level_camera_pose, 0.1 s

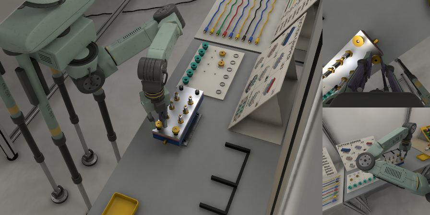R -91 1062 860, 0 100 0, -91 0 -42, 23. Base. Camera 2029, -6 75 66, 100 8 0
R477765465500600500409500458023 B500500500

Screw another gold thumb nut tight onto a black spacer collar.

R477765465500600500401500489009
